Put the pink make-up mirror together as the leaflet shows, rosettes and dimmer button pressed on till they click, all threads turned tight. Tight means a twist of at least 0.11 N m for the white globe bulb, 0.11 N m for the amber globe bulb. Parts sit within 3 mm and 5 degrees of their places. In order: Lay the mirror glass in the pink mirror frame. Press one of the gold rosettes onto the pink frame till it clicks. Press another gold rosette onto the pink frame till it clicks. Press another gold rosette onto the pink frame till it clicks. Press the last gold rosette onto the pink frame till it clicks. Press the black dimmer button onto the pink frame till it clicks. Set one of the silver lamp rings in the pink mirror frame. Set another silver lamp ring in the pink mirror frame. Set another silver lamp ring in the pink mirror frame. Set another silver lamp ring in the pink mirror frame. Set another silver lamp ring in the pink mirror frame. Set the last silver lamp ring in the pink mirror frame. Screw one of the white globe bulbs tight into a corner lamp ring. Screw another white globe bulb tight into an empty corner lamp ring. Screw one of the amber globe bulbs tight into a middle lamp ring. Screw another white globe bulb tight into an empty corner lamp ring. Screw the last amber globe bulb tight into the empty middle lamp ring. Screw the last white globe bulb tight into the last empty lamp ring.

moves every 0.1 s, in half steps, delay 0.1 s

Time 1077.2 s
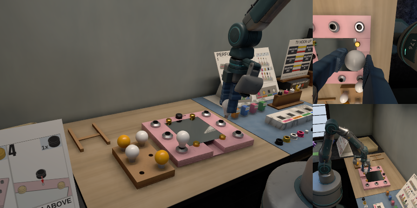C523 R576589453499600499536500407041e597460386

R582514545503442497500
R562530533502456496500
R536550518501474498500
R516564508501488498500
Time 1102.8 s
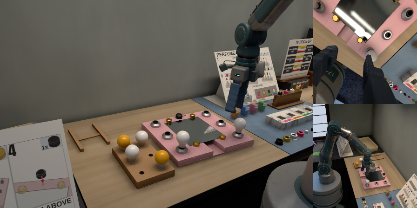C523 R573590456501600501550499587061e595460388

R400498435499420503500
R399498436499420503500
R400498436498420502500
R398500437498418502500
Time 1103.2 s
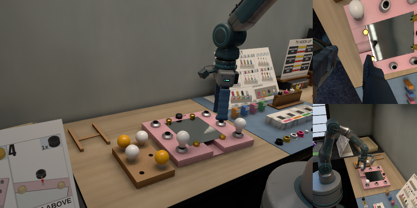C523 R552590443501600500496500600061e589460384

R399500436500418504500
R399498438499420504500
R399498437499420502500
R398498438497420501500
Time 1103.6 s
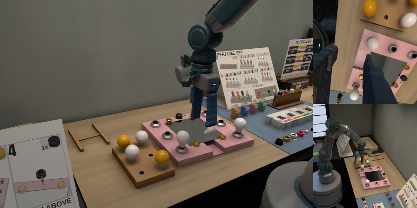C523 R531590431501600501442500582061e582461382

R399500437497418503500
R401502439497420503500
R414510444498430504500
R430522456499444503500
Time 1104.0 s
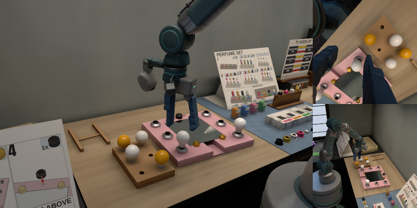C523 R511590418501600501407501538061e571464380

R457546474499466503500
R478562487499484502500
R495560497
R502544498
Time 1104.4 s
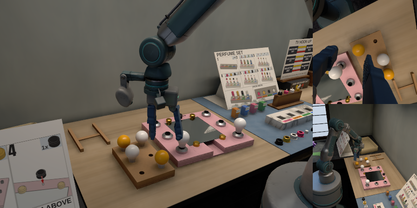C523 R502600414501600500401501516061e562469383

R504524499500500502500
hold
hold
hold
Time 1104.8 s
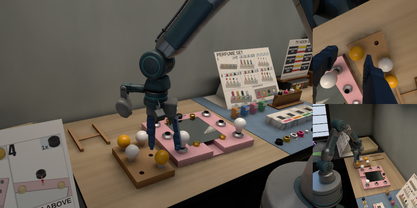C523 R503605414500600500401500516061e560470383

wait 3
R504496499
hold
hold
R502498500
R502502500
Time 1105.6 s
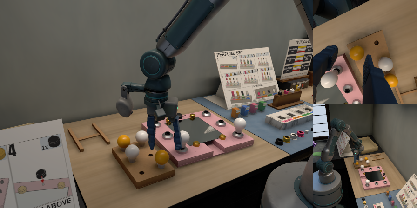C523 R503605414500600500401500516061e560470383

R500518502
R501536504
R500546502
R502544500
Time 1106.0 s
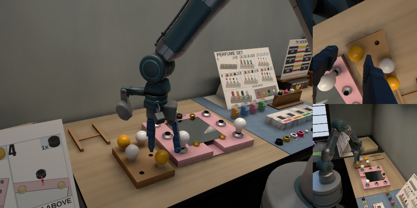C523 R503610414500600500401500516061e556473386

R504536499
R504526499
R506512499
R506502499
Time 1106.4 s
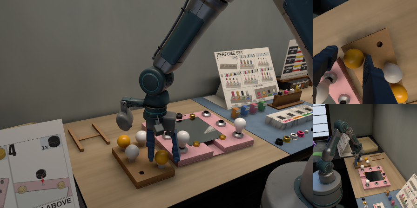C523 R503617414500600500401500516061e553476388

hold
hold
R502498498500500500472
hold
hold
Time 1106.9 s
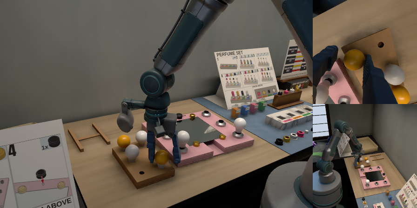C523 R503618414500600500401500516061e553476388

R504496499
hold
hold
hold
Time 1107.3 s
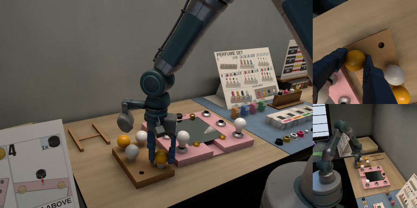C523 R503617414500600500401500516042e553475388

hold
R502466500
R502436500
R504412499
R506410501500496500500
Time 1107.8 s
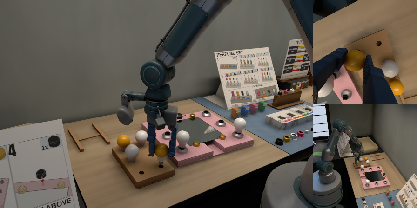C523 R503607414500600500401500516042e559471384

R512416508500490500500
R521428519500480498500
R539446533500466498500
R552460545500452500500
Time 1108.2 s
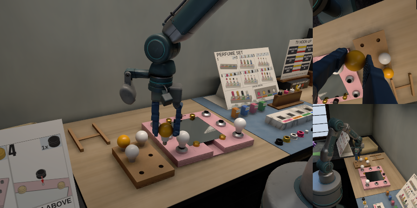C523 R507592418500600500400500502042e569465381

R569478560500438500500
R579490570500426500500
R586498575500420498500
R586498576503420499500
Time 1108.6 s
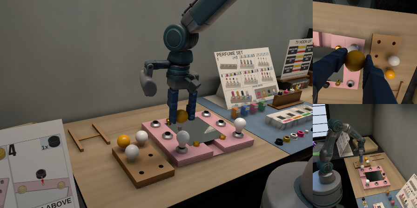C523 R522590431500600499411499455042e578463385

R585498575503422499500
R585498574503420500500
R585498576501420499500
R586498577502420499500
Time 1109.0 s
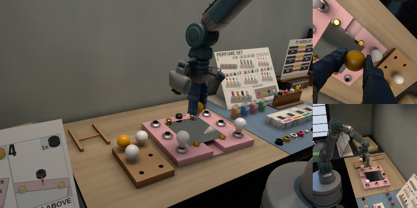C523 R539590447499600499449499414042e584463389

R585498577503420498500
R586498577504420498500
R585498575504420499500
R585500575502420498500
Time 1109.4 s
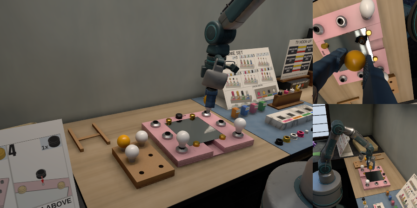C523 R557590462499600500503500400042e589464396

R584500577502422498500
R582502574502424498500
R570512563503436499500
R551528547504450497500
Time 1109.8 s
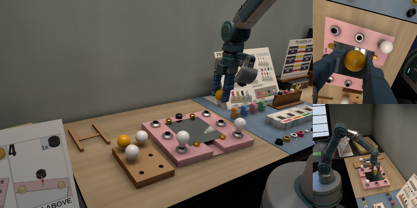C523 R573591477499600499553500415042e594467405

R528550527502470497500
R512562511501486498500
R503558503
R501542498
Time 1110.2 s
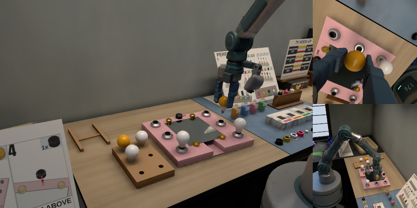C523 R577602481500600499564500423042e593472413

R500522497
R500506497
hold
hold
hold
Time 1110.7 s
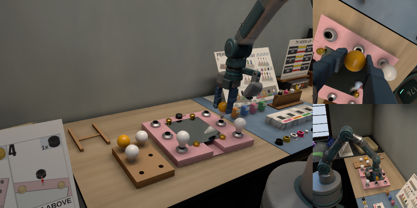C523 R577605481500600500564500423042e593473415

hold
hold
R500498497
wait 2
R498500499
R498504499
R500510500
R501514498
R501518498
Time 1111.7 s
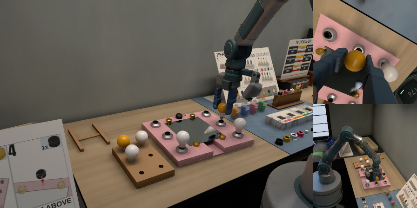C523 R577607481500600500564500423042e592474416

R500520497
R500514497
hold
hold
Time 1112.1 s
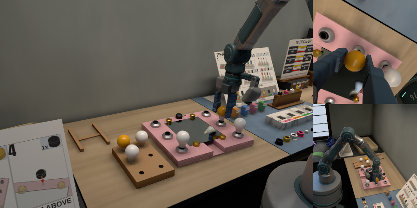C523 R577610481500600500564500423042e592475418

R492502494500548500500
R483502489500598500500
R478502490500626500500
R476502495499628502500
